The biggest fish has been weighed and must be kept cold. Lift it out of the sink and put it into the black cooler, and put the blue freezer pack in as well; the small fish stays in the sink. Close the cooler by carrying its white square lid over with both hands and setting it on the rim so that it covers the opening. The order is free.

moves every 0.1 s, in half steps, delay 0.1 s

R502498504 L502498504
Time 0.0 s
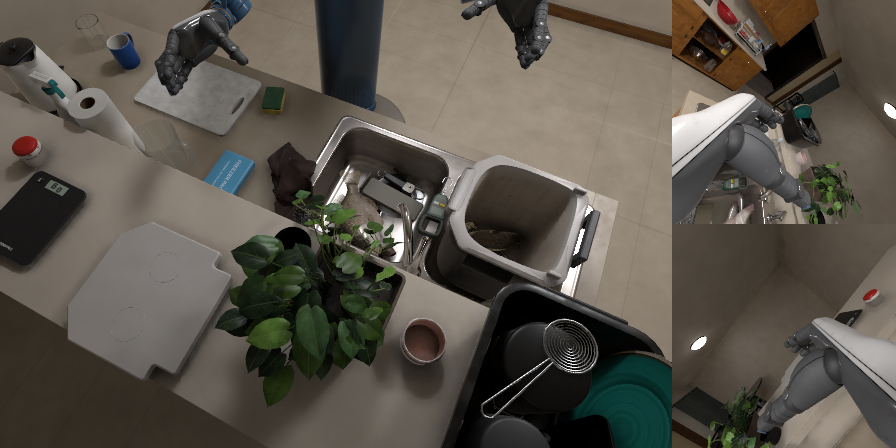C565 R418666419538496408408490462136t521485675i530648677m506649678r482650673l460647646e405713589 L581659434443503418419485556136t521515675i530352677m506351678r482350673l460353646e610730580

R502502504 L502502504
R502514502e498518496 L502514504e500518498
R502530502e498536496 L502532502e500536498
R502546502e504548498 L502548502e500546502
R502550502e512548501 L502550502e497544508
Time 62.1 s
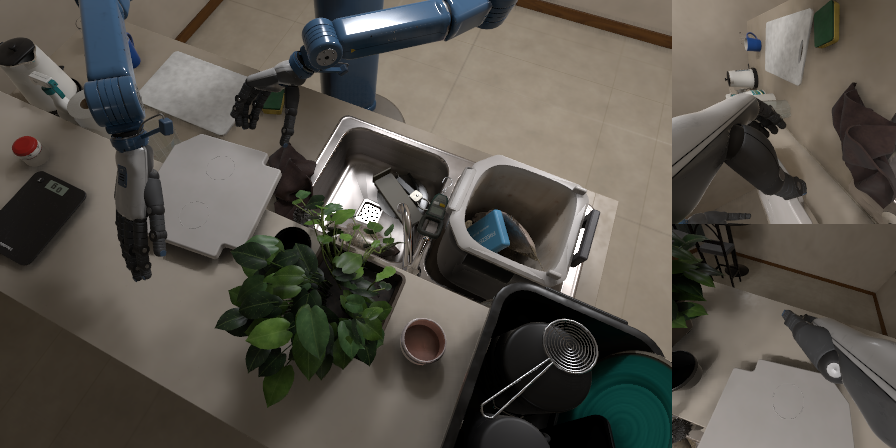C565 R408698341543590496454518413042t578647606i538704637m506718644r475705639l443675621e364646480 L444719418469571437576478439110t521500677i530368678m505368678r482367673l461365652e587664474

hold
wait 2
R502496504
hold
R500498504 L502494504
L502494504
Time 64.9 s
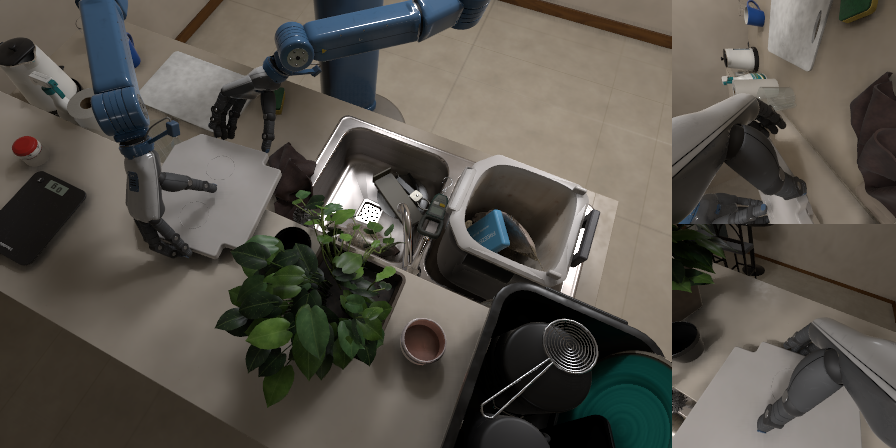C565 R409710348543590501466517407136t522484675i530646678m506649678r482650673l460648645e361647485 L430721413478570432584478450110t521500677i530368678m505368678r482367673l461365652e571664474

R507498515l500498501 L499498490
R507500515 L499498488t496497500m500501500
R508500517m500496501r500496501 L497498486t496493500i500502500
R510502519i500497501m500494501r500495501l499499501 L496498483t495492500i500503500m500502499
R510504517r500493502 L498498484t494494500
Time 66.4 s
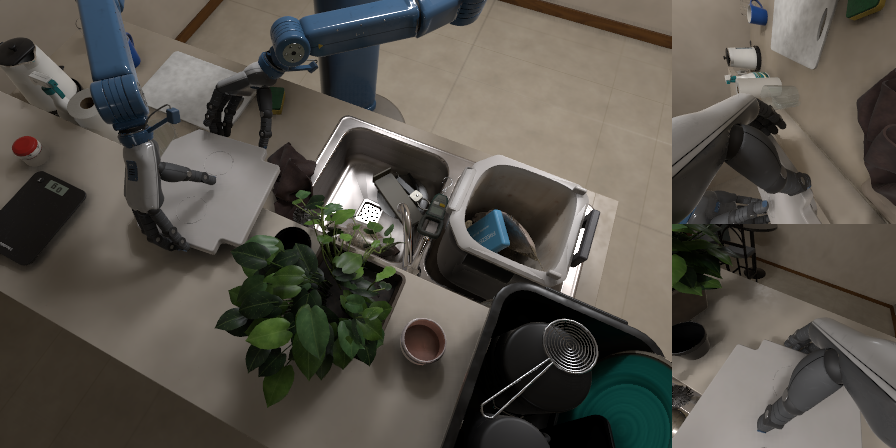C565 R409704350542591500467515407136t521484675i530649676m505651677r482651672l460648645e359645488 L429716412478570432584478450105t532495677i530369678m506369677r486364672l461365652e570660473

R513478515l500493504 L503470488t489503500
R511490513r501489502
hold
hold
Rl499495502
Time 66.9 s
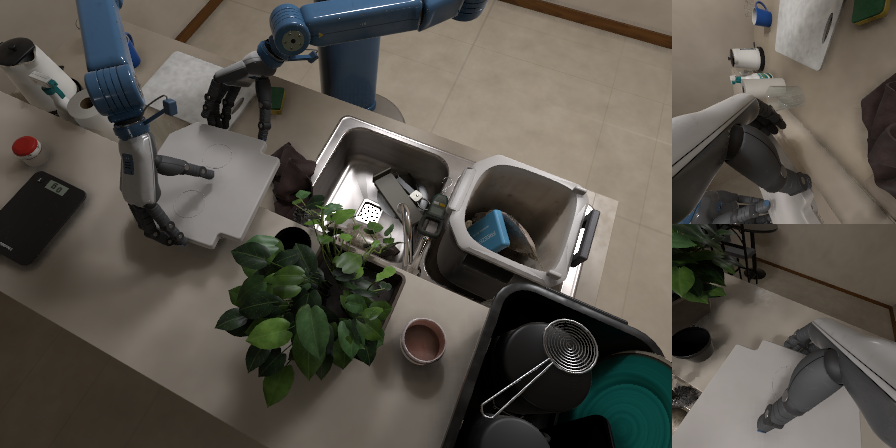C565 R410700351542591500467515407136t521484675i530648677m506649678r482649673l460646647e359645488 L429710413478570432584478450105t532495677i530369678m506369677r486364672l461365652e570658473

Ri499493502 L501494488498500502500
hold
Rm500488501l499497502
hold
Ri499493502r501491502l500497501
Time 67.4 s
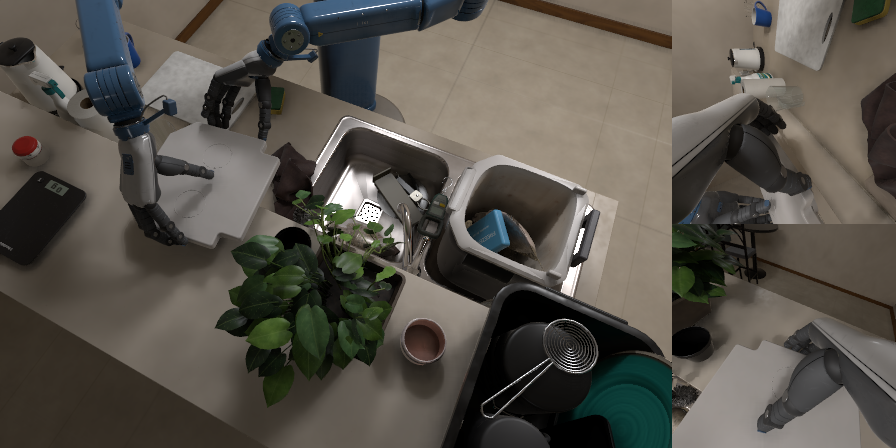C565 R410700351542591500468515407136t521484675i530647677m506649678r482649673l460645647e359645488 L429710413478570432584478450106t532496677i530369678m506369677r486364672l461365652e570657473

Ri500492502l500497501
Ri500491502
Ri499490503l499499501
Ri499488503r500492502
hold
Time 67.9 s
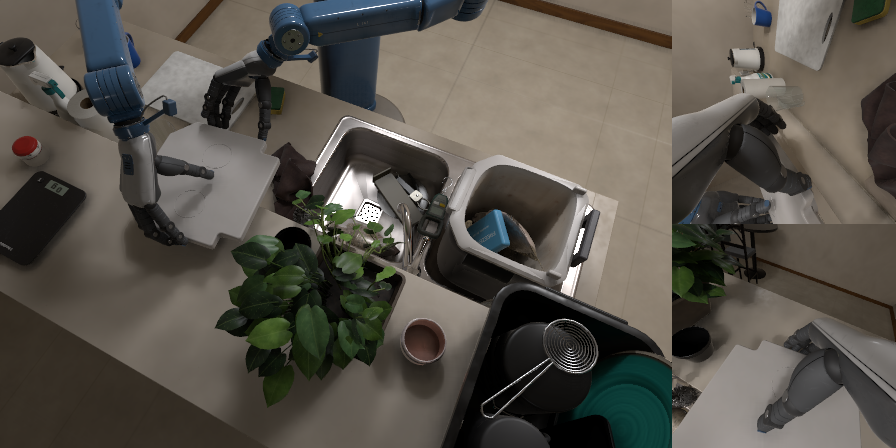C565 R410700351542591500467515407136t521484675i530647677m506649678r482649673l460646647e359645488 L429710413478570432584478450106t532496677i530369678m506369677r486364672l461365652e570657473

Ri499487503m500489500 L502496484
Ri499486503
Ri499485504l500499500
Rm500489501r501492502
hold
Rl499500500
Rl499501499
Rm500490501
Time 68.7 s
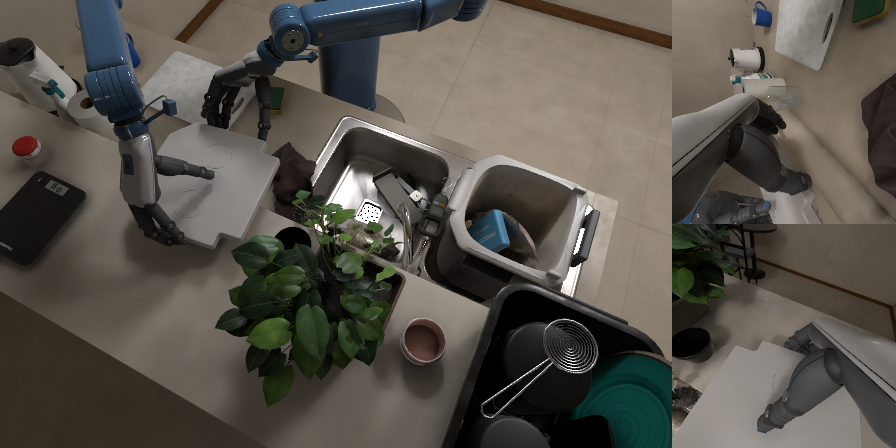C565 R410700351542591500467515407136t521484675i530647678m506649678r482649673l461646646e359645488 L429710413478570432584478450105t533495678i530369678m506369677r486364672l461365652e570657473

Rr501493501
hold
Rl498502499
hold
Rr500493502
hold
hold
Rm500490502
hold
Rl499500500
hold
Rm501489501
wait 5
Rl498499500
Rr501492501
hold
Rl498501499
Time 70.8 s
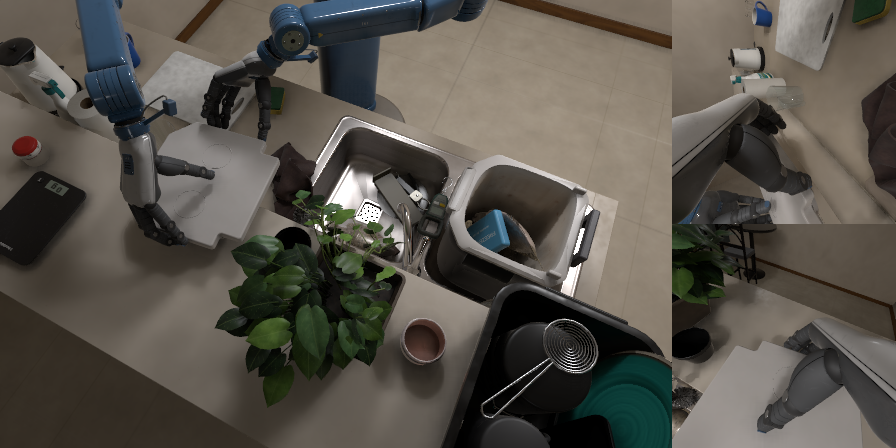C565 R410700351543591500467515407136t521484675i530647677m506649678r482650672l460646646e359645488 L429710413478570432584478450105t533495678i530369678m506369677r486364672l461365652e570658473

Ri500485503r501493502
Rl498502498
Rl498502498
Ri499485504m500490501l498502498
Ri499484504l498502498
Ri499485504r500493502l498502498
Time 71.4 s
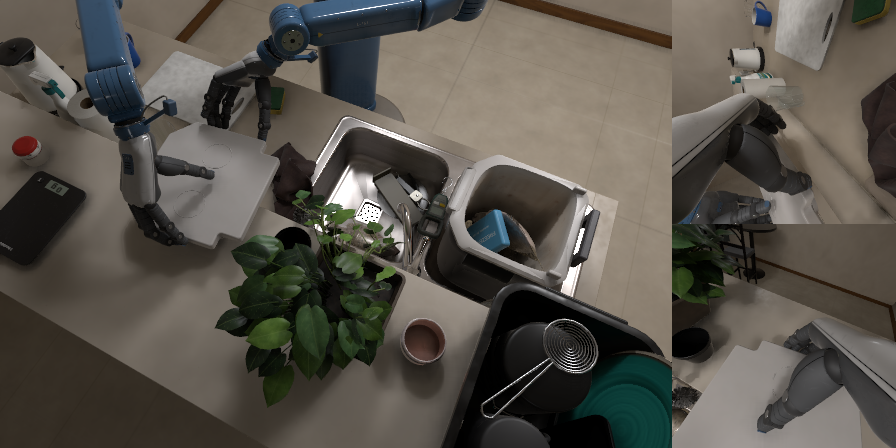C565 R410700351542591500467515407136t521484675i530647677m506649678r483650673l461647646e359645488 L429710413478570432584478450105t533495678i530369678m506369677r486364672l461365652e570657473

Rl498502498
Rl498503497
Rl498503497
Rm499490501l498504497
Rl497504497
Rl497504496
Rl498504496
Rm500489501l498504496
Rl498504496
Rl498504496
Rl498504496
Rl499504496
Rl499504496
Rl499504496
Rl499501499
Rl500499501
Rr500492502
Rl500499500
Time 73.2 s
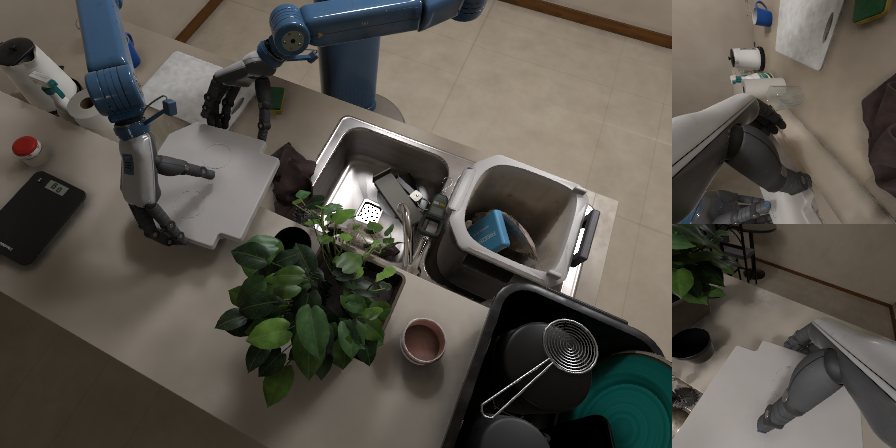C565 R410700351543590500466515407136t521484675i530647677m505650678r482650673l460648645e359645488 L429710413478570432584478450105t533495678i530369678m506369677r486364672l461365652e570658473

Rm500488501
Rl500497501
Ri499485504m500488502l499503499
hold
Rr500491501l500498502
Rl501497502
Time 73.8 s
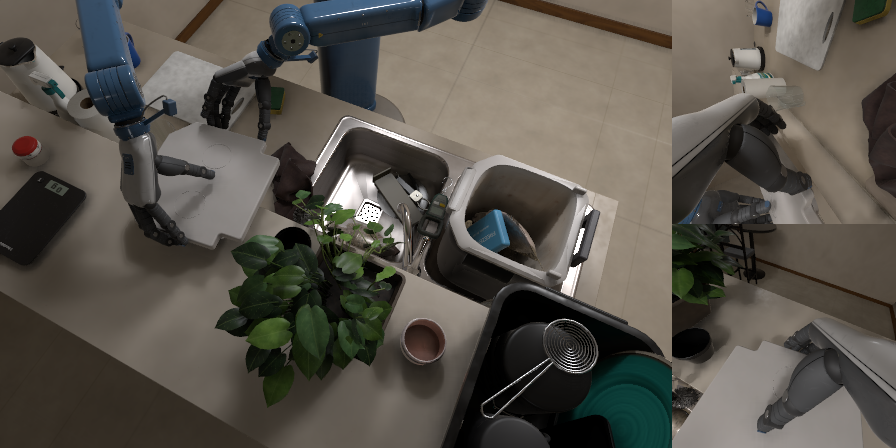C565 R410700351543590500467515407136t521484675i530648677m505650678r482650673l459650644e359645488 L429710413478570432584478450105t533495678i530369678m506369677r486364672l461365652e570658473

R509500515
Ri499485503m501488501
Rl500499501 Li500499500
Ri499486503r500492502
Ri499485503
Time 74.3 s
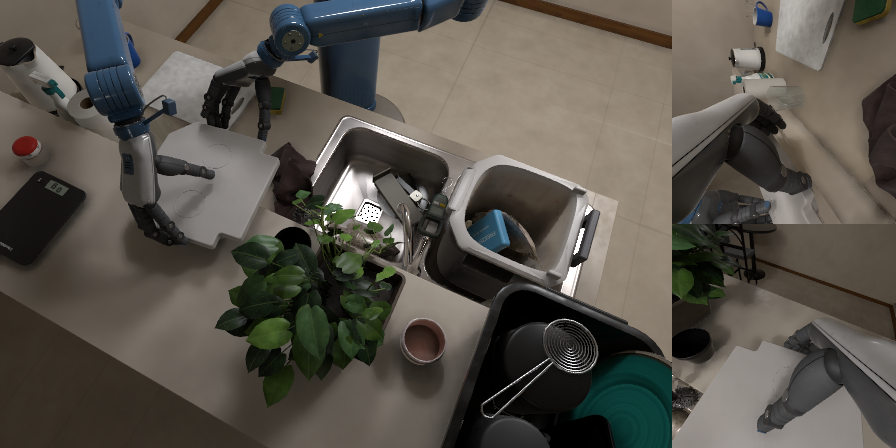C565 R410700351543590500467515407136t521484675i530647677m506649678r482650672l460648645e359645488 L429710413478570432584478450105t533495678i530369678m506369677r486364672l461365652e570658473

Ri499484504r500492503l500498501
hold
Rl500497502
Ri499485503l500496502
R511500515l500497502 L503496486
R518500526l500498501 L508494497
R526498541i499484504m500489501 L517494510
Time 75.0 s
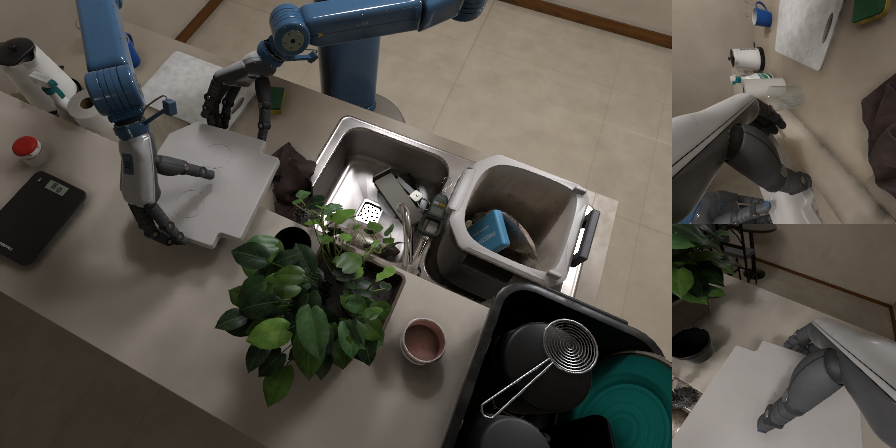C565 R410700351542591500467515407136t521484675i530647677m506649678r482649673l460647646e359645488 L429710413478570432584478450105t533495678i530368678m506369677r486364672l461365652e570658473

R538496560i499485504 L531492529
R549494575i499484504 L542490546
R556494586i499485503 L549488557e550500499
R559494592504502496500 L550490561e546494499
R557496592r500493501 L548490561e548496501
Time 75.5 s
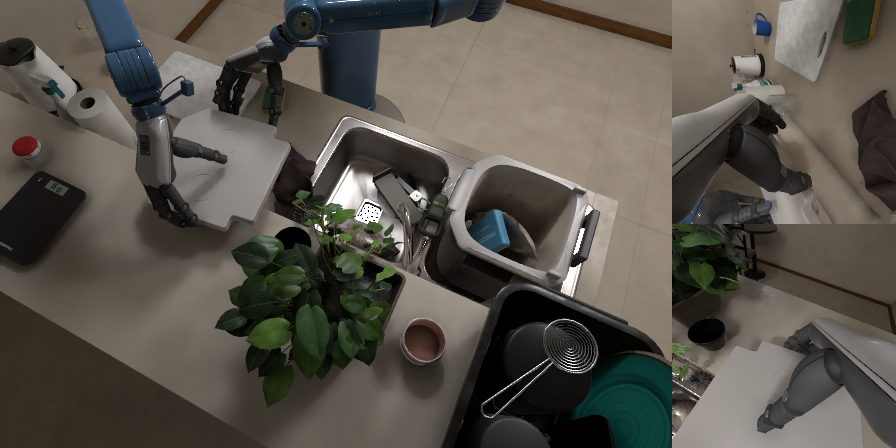C565 R417699363542591499466514407136t521484675i530646678m506648678r482649673l460647646e354642496 L437709426478570432584478450105t533495678i530368678m506369677r486364672l461365652e582657472

R557498592i499484504m500490502 L548492561500500500500e546504503
R559498592i499486504 L550494559
R563498593i499485504r500494502 L554494560
R567496591506502497500i499485503m500490501l500497501 L561494558500502500500
R571496590i499485503 L567494557
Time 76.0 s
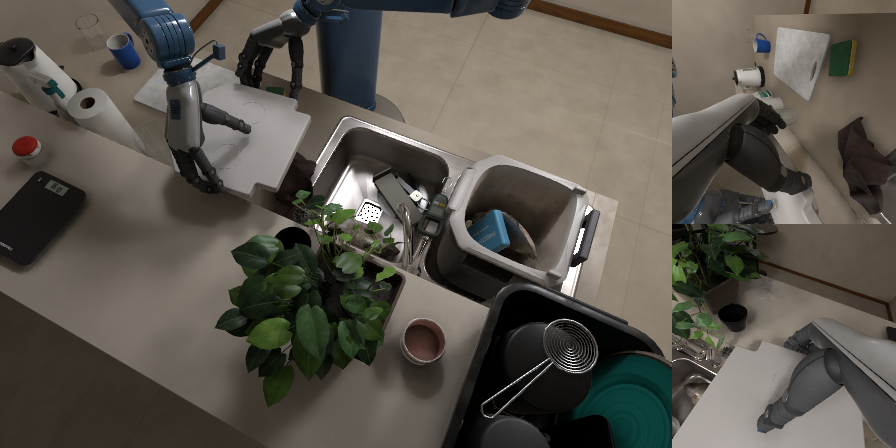C565 R430697383542591498465514407136t521484675i530647678m506649678r482650673l460647646e350638507 L450707446477569432584478450105t533495678i530368678m506369677r486364672l461365652e597658474

R576498588506502497500 L573496554500504498500
R578500586508504497500m500491501r500494501l499499501 L577496552502504498500
R582502581508506497500i499485504l499498501 L582498544502504498500
R589504573506504499500l500496502 L587500537502504498500
R597504558506504499500i499486503l500494503 L596500522502504498500
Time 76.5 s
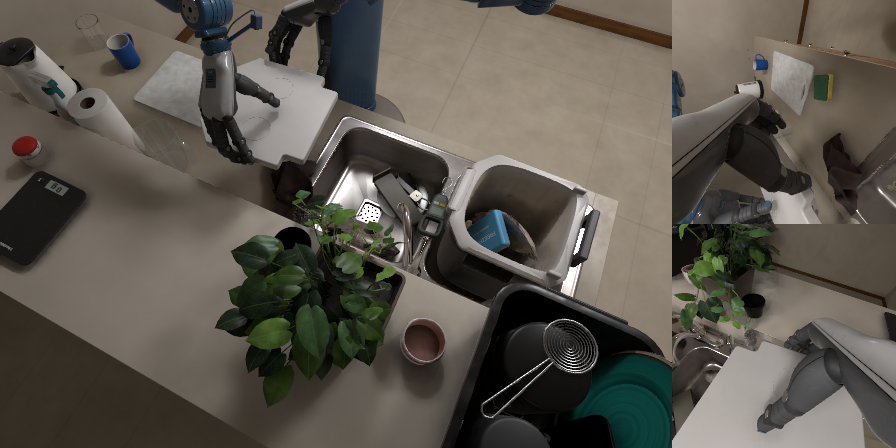C565 R447697402543590496461515409136t521484675i529646677m505649678r482650673l460647645e349637509 L469707464475570433582479446105t533495678i530368678m506369677r486364672l461365652e616659478

R604504541 L602500506500504498500
R609504515506502497500r501495501l501493504e542534404 L602500482500502498500
R609506497m501492501l501492504e553534395 L600502464
R606504482504500498500i500485504l501490505e561532392 L596500449
R603506476l501489505e571540393 L592502445
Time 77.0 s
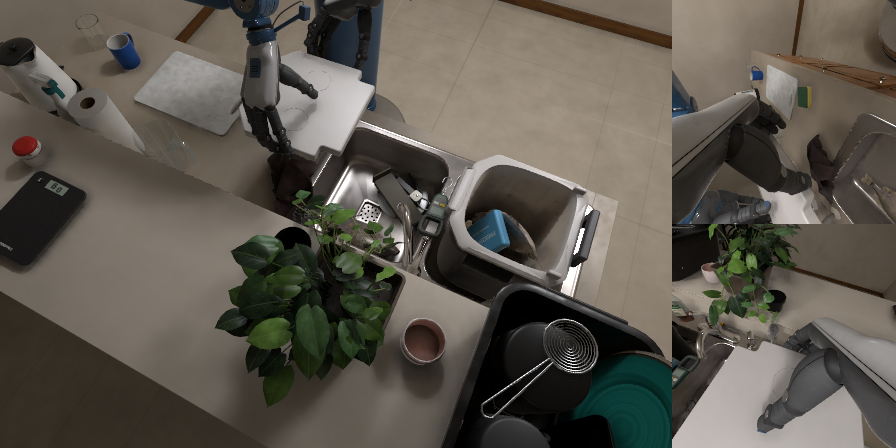C565 R470697406543590496459515410136t521484675i529646677m506648678r482649673l461645647e357643491 L495707467473571435579479443105t533495678i530368678m506369677r486364672l461365652e642655490

R603502472502502498500i499486503m500493501e575534397 L590498441500500500500
R603504474r500497501e582534402 L590498441
R603504474e586534408 L590498443
R605504474m500494501e587530414 L590500443500498498500
R605504472502504496500m500495501r500498501e591524419 L590500441
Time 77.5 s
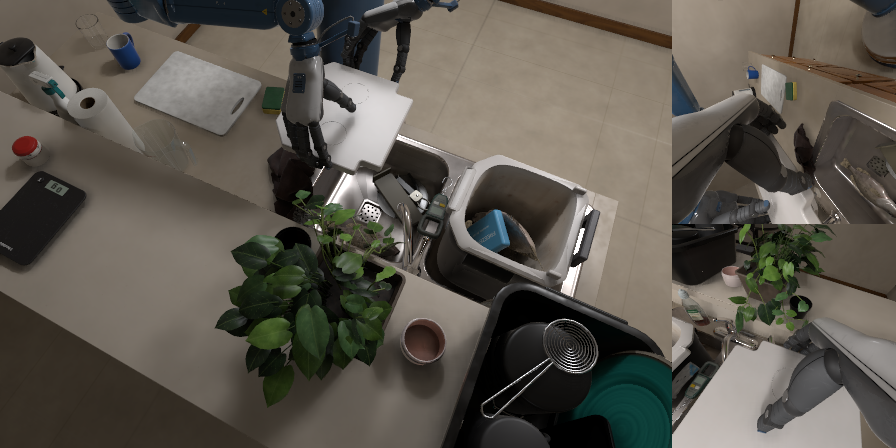C565 R494698396542591497459516410136t521484675i530645678m506647678r483648673l461643648e375651467 L519708457472572436579479442105t533495678i530368678m506369677r486364672l461365652e663651506

R603502470i499486503 L590498441
R603504472r499498501 L592500441498500500500
R603504474r499499500l501491504 L592500443
R605502472m500496500 L590498443500498500500
R605502472500504498500e602512444 L590498445
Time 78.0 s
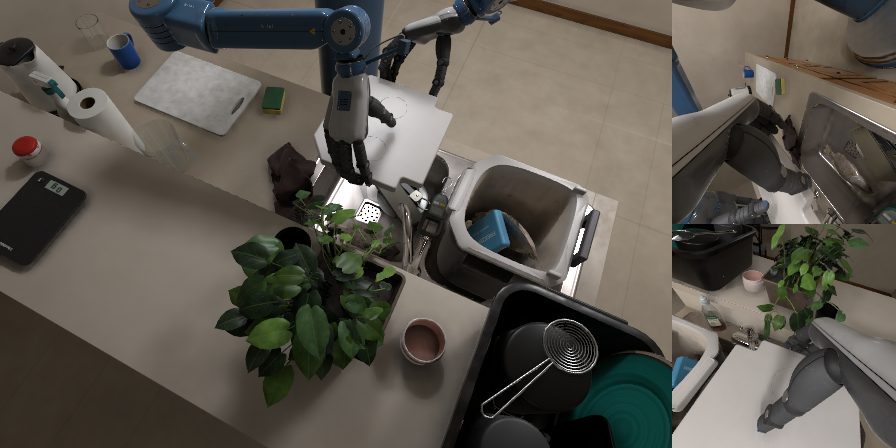C565 R518700385543590497458517411136t521484675i530645678m506648678r482648673l461643648e397656450 L544709445471573437578479441105t533495678i530368678m506369677r486364672l461365652e675651521

R603502472e604504448 L590498443
R603502474m500496500r500499500 L590500445498498498500
R603500472m500497500r501500500 L590498445e510504517
R603500472l502491504 L590498445498498500500e507504513
R601502472498504498500 L588498442498498500500e503504506
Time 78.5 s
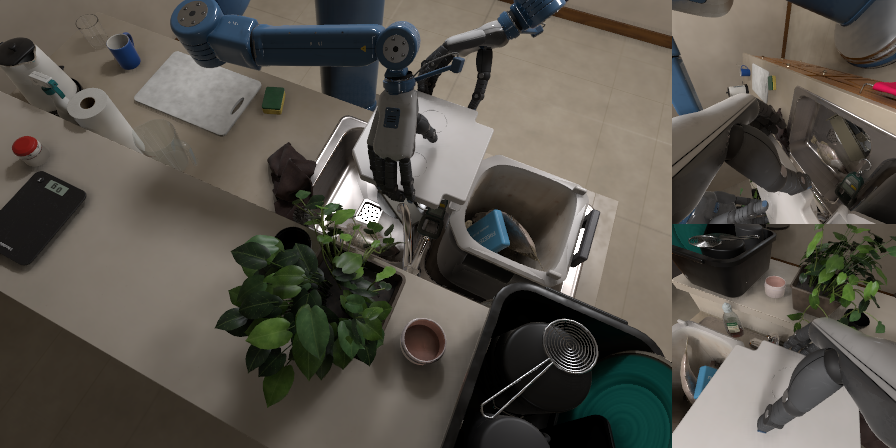C565 R542701374542591497458517411136t521484675i530645678m506648678r482649673l461643648e421657438 L568710434472573438577480440105t532495678i530368678m506369677r486364672l461365652e681653531

R599504472m500498501r499500500 L586500442
R596502467r499501500 L582500442498498498500
R594502465498504496500m499498501 L578500441
R590502465e606496488 L574500439500498498500e488504479
R586502464i498485504 L572502439t490503499e483500470
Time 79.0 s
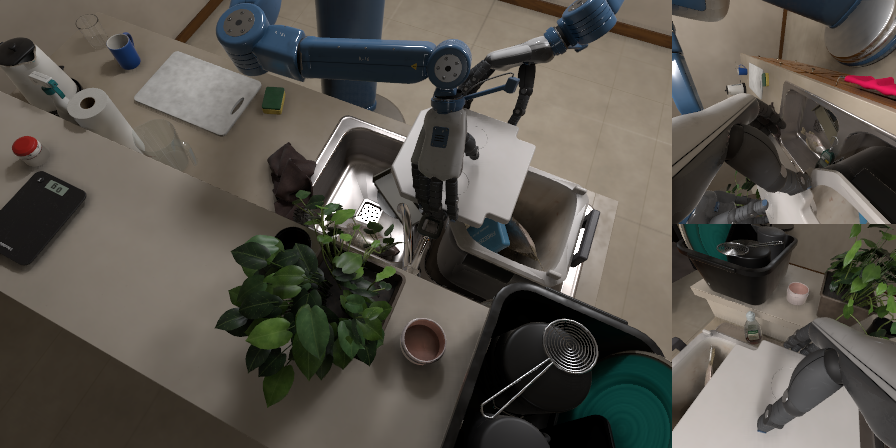C565 R564702362542591497457517411136t521484675i530645678m506648678r482650673l461643648e446658433 L592711422471574439577480439106t531495678i530368678m506369677r486364672l461365652e683655534

R584500462498504498500m500498500 L571500437498500498500
R584504464i499486503 L570502439
R586502462498506498500m500499500 L570500439
R586502464i499487503l502492503 L568500440498498498500e472502457
R582502466 L564500444e469496449
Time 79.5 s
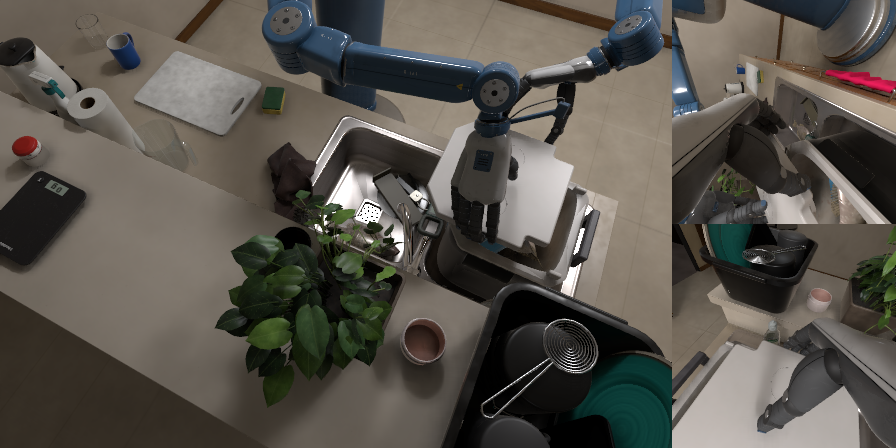C565 R584704349542591497456518412136t521484675i530645678m506648678r482650673l461642648e471656432 L613713408470574440576481438106t531496677i530368678m506369677r486364672l461365652e680656530

R573500469 L558498445498498498500
R558500480m500500499 L543498456
R543498490496506498500 L525496466
R526496501 L508494479
hold
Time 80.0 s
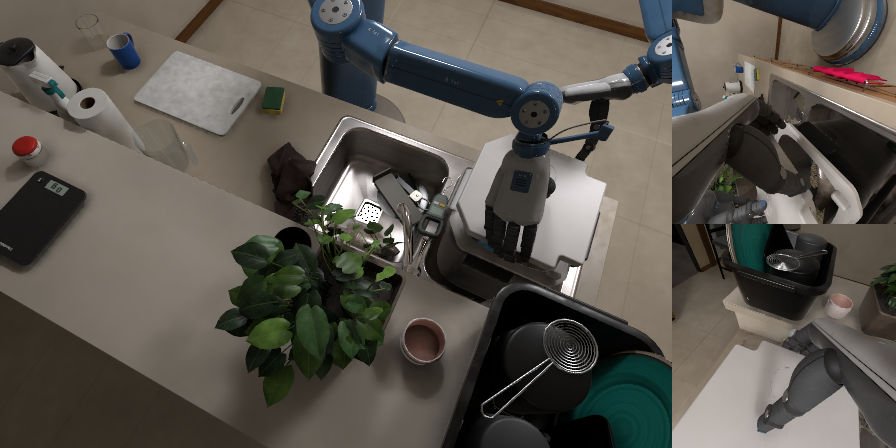C565 R600706339542591497455518412136t521484675i530645678m506648677r482650673l461642648e494653437 L628715398469575441575481437106t530496677i530368678m506369677r485364672l461365652e676656522

Rm500501501 L489492493498498498500
R507494515500502498500
L491494493
hold
hold
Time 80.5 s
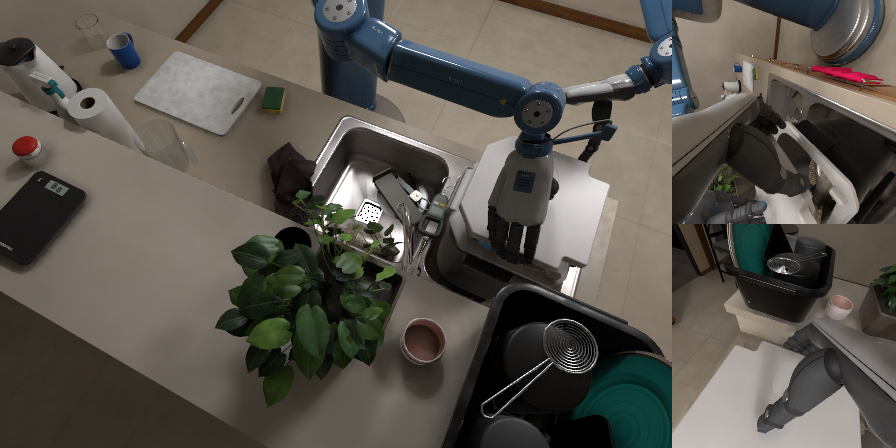C565 R600705338543590495454516412136t521484675i530645678m506649678r482650673l461642648e496653437 L629715397470575441575480437106t530496677i530368678m506369677r485364672l461365652e675656522

Rl501491503
R507496515
Ri498488503
Rl501493503
hold
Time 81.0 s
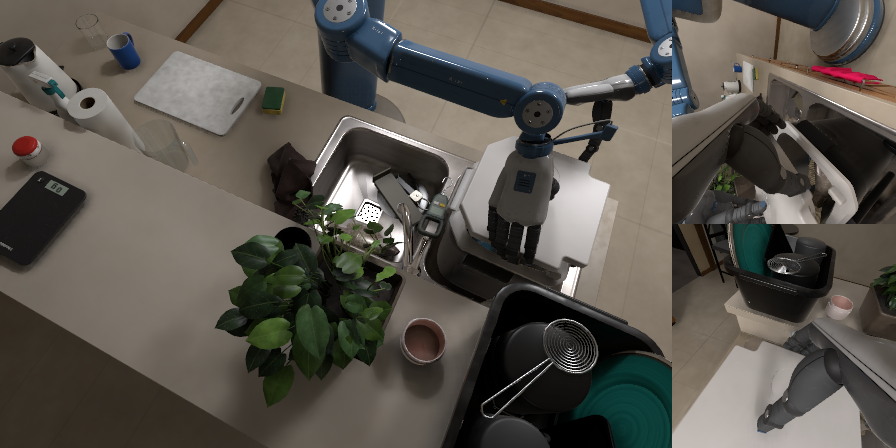C565 R601705338543590495454516412136t521484675i530644678m506649678r482650673l461641648e495653437 L629715397470575441575480437106t530496677i530368678m506369677r485364672l461365652e675656522

hold
hold
Ri499489502
hold
hold
hold
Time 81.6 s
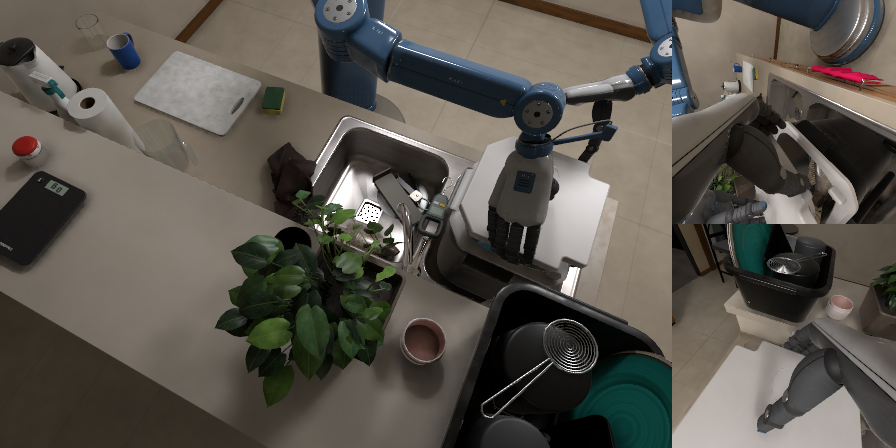C565 R601705338543590495454516413136t521484675i529645678m506649678r482650673l461642648e495653437 L629715397471575441575480437106t529496677i530368678m506369677r485364672l461365652e675656522

Ri499487503
Ri499486503
hold
Rl502492503
Ri500486503
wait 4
Ri498486503l500492503
hold
Rl500493503
hold
Ri499487503
hold
Ri499487503
Ri499488503
hold
hold
Rl501492503
hold
hold
Rl501493503
hold
Ri500487503
hold
hold
Rl501492503
hold
hold
Rl501493503
hold
hold
R506508517i499488503l500492503 L486506495
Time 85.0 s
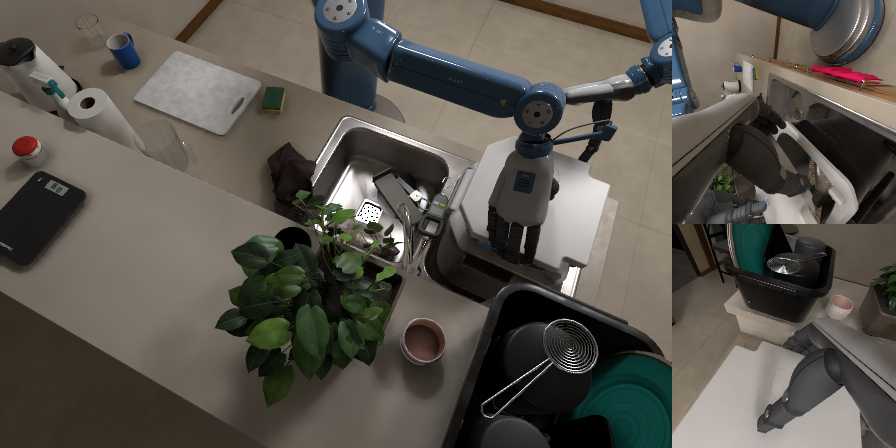C565 R601705338543590494454516413136t521484675i530644678m506649678r482650673l462642648e495653437 L629715397471575441576480437106t530496677i530368678m506369677r485364672l461365652e675656522

R502518516 L484516494
R502526516 L482524494
R503526514l501493503 L484522494
R504524517e525508509 L486520495e484510482
R506518517 L488516495
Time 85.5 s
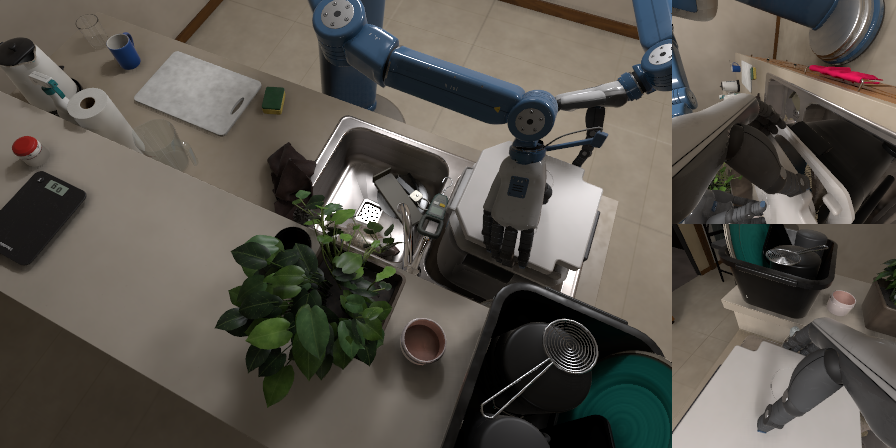C565 R600711338543590495454516413136t521484675i530645678m506649678r482650673l461642647e494656437 L628721397470575441576480437106t530496677i530368678m506369677r485364672l461365652e675658522

R509512515 L489512493
R509514515i499488502 L488512495
R509516515 L489512493
R509516515i499489502l501492503 L491512493
R509514515i498486503 L491512493
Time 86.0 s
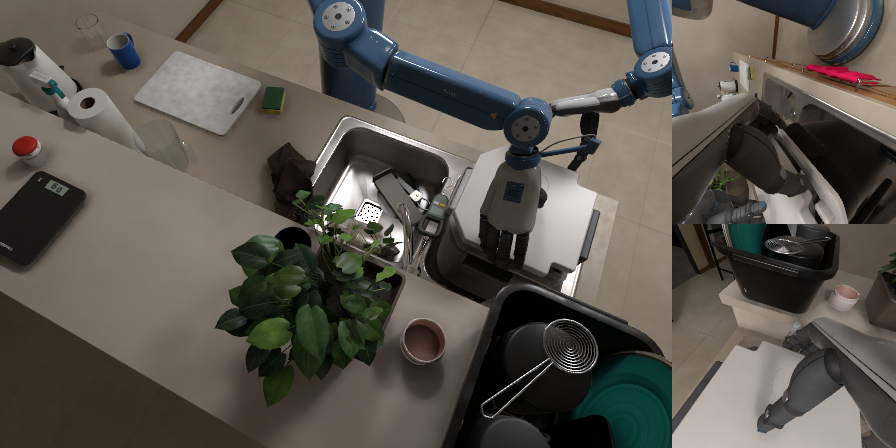C565 R599716338543590495454516413136t521484675i530645678m506649678r482650673l462642647e494658437 L628726397471575441576480438106t529496677i530368678m506369677r485364672l461365652e674660522

R509514515i498485504 L489510493498498500500
R509514515l501493503 L489510493
R509516515i499488503 L489510493
hold
hold
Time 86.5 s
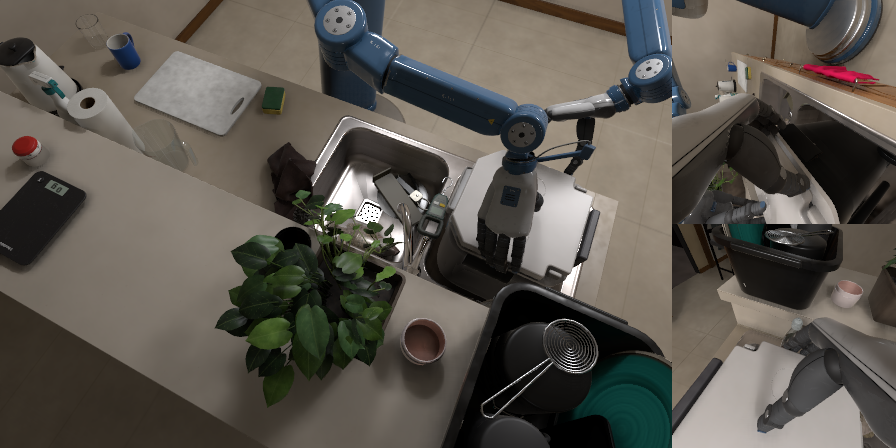C565 R599720338543590494454516413136t521484675i529644678m506649678r482650673l462642647e495660438 L628730397471575441576480438106t529496677i530368678m506369677r485364672l461365652e674663522

Ri499488502
hold
hold
Ri499486503 L491496493
R507498515i499487503
hold
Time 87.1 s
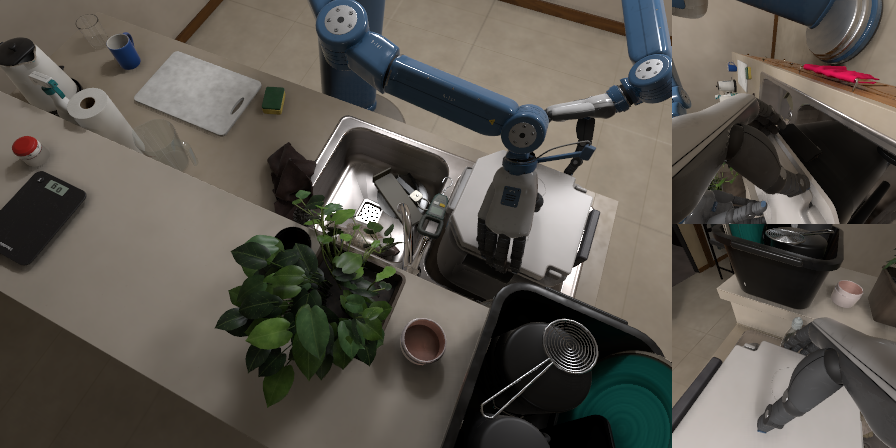C565 R600720338542591495454516413136t521484675i530645678m506649678r482650673l462642647e495660438 L628730398471575440576480438106t529496677i530368678m506369677r485364672l461365652e674663522

hold
Ri499486503
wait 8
Rl500492503
hold
hold
Rl499494503
hold
hold
Rl500492503
hold
hold
Ri498486503l499494503
hold
hold
Rl500492503
hold
hold
Rl500494503
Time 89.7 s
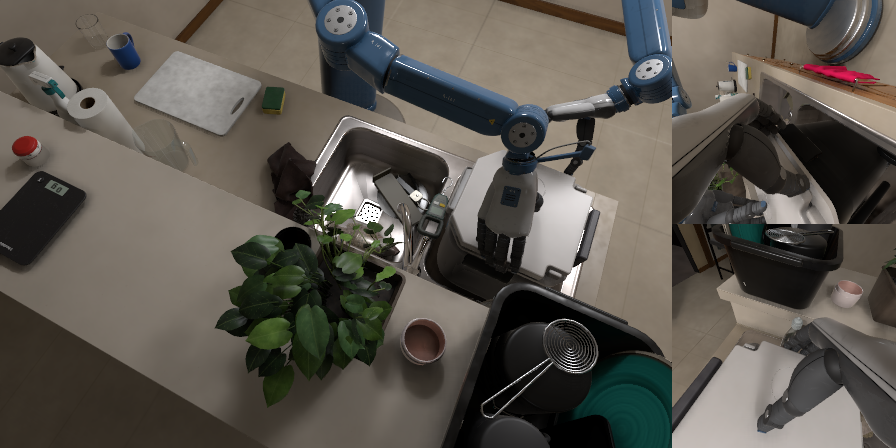C565 R599720338542591494454516413136t521484675i529645678m506649678r482650673l462642647e495660438 L628730397470575440576480438106t529496677i530368678m506369677r485363672l461365652e674663522

hold
Ri499486503
Rl500492503
hold
Rl501492503
Ri500486503l501493503
hold
hold
hold
Rl500493503
hold
Ri498486503
Rl499493503
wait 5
Rl500493503
hold
hold
R507500513i499486503 L491498493
R507502513 L490500495
R507502511 L492500499
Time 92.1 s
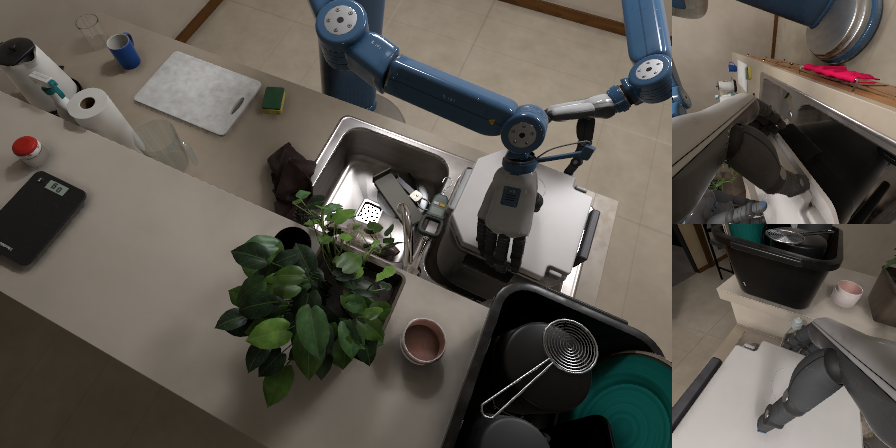C565 R599721338542591494454516413136t521484675i529644678m506649678r482650673l462642647e495660438 L628730398470575440576480438106t529496677i530368678m506369677r485363672l461365652e674663522

R505502509 L496500504
R502502504l500493503 L499498508
R500502502l500493503 L501496510e498496498
R496500500i500488503l500493503 L504496517
R494496497 L508496523t498502500m500499501
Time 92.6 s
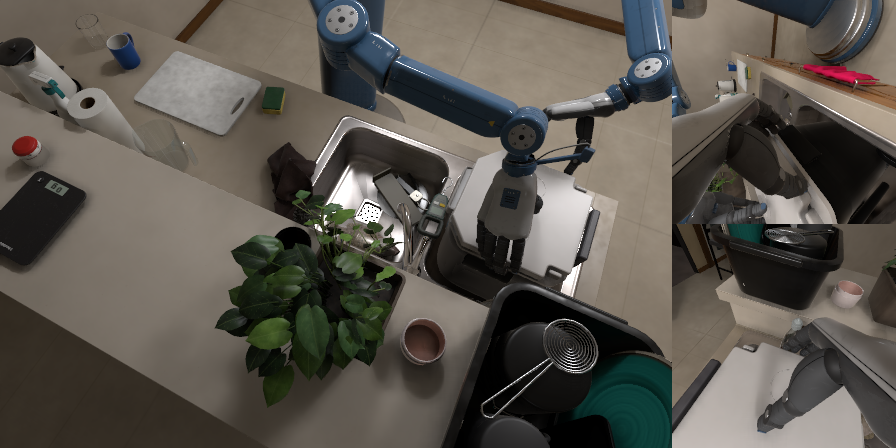C565 R599721337542591494454516413136t521484675i529639679m506649678r482650673l462638649e496660438 L628731399471574440576480438108t523498677i530368678m505369677r482366673l461365652e675663524

R494476497i499493501 L511494529
R498450502i499498500l500498501 L513486531i500499500m500499500l500499500
R498426504i499500500 L513482535t500501500
R491418507i501509498l500508497e512458497 L508478537t500502500i500497500m500498500r500498500l500498499
R476418518500502500500i501513497l498513495e483460490 L508474541m500498500
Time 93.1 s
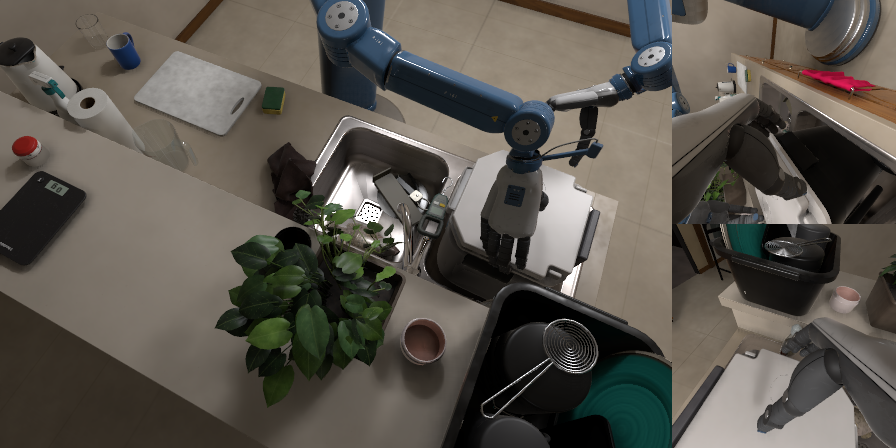C565 R599713336543590495454517413136t521484675i529633681m506649678r482650673l463633652e496656438 L632729406471574439576479439111t522500677i530368678m505367678r482367673l461366652e680662531

R460424534500506500500i501512497l498512495 L506470541t500502500m500498500r500498500
R442442553502508500500i500507498 L502466540t500504500i500497500m500496500r500496500l499495498
R433462566504510498500 L500462538t500501500i500499500m500498500r500498500l499496498e512484517
R426472575504510498500 L498458538t500503500i500496500m500496500r500496500l499494497e512482519
R426474581504510500500 L496456540t500501500i500498500m500498500r500498500l500498499e512480519
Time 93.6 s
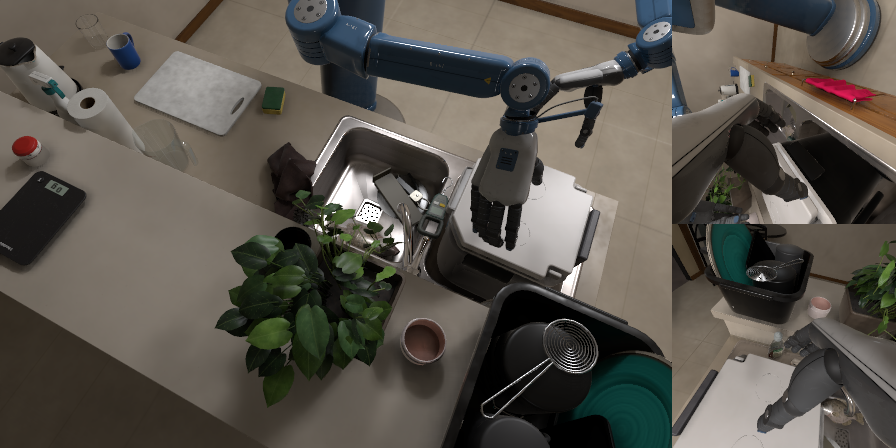C565 R589696345543590490448516416136t521484675i530648677m506649678r482650673l461647646e478651432 L634721416472574439576479439120t521504677i530363678m505363678r482362673l461363651e685658541

R423474583504512502500 L496456542t500505500i500496500m500495500r500495500l500497499
R423474583506512503500e432500499 L496454542t500502500i500499500m500499500r500499500l500499500
R424474579506510501500e438498500 L498458538t500504500i500496500m500496500r500496499l500497499
R428474575506510501500e441496502 L497464532t500501500i500498500m500498500r500498499l500498499
R440480562506508503500 L495470526t500504499i500496499m500495500r500495500l500497498
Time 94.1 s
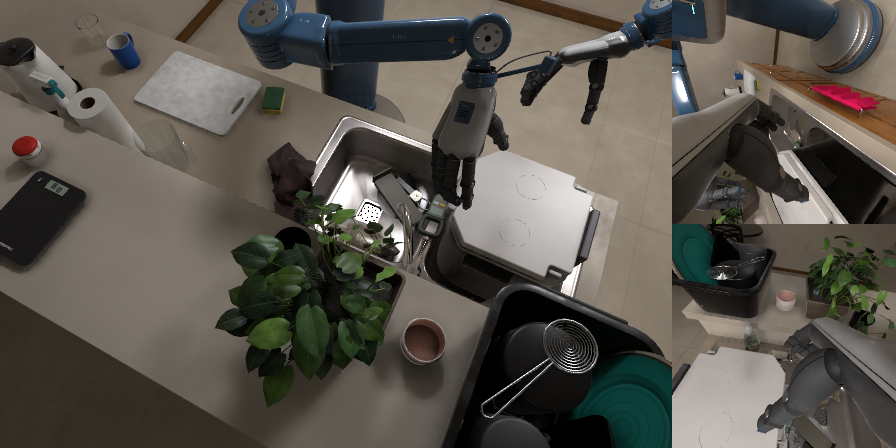C565 R569689366542589485438516423136t521484675i530649677m506649678r482650673l461647646e455652431 L633710426472574439576479439129t521509677i530358678m505359678r482358673l460358649e690653550

R455484544506506503500 L496474522t500506499i500495499m500493500r500494500l500495497
R476492524 L497484514
R491498509504500502500
Lt500501500
hold
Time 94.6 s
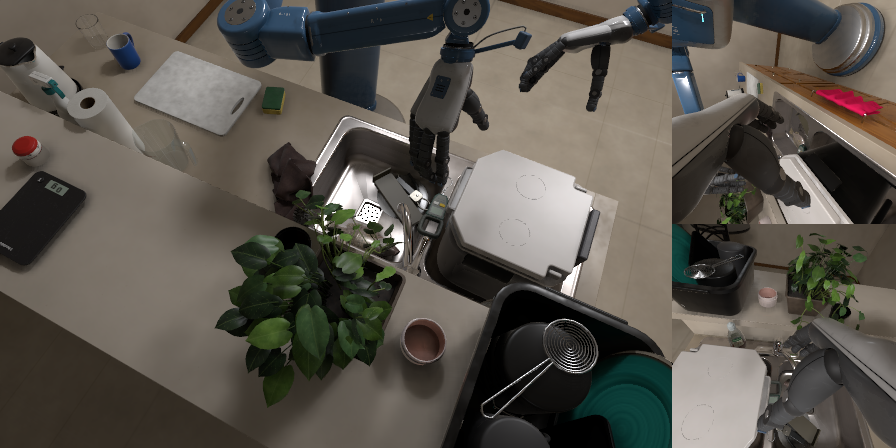C565 R560686375541590484434517427136t521484675i530649677m506649678r482650673l461647646e447652432 L633705431471574440576480438136t521515675i530352677m505351678r482351672l461356648e691651554

hold
R496496504
R494496503 L496496504
R492496501 L492496503
R492498501 L492496501
